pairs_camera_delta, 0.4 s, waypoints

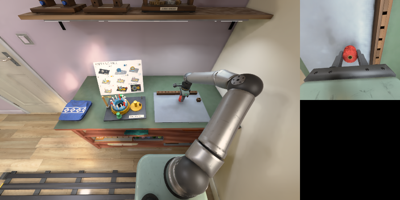R 280 -16 890, 0 64 77, -1 -77 64, 42. Base. Head 0 50. Camera 724, 0 -64 -77

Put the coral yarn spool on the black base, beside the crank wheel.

position x=-56 y=-39 z=-41 grip=-2
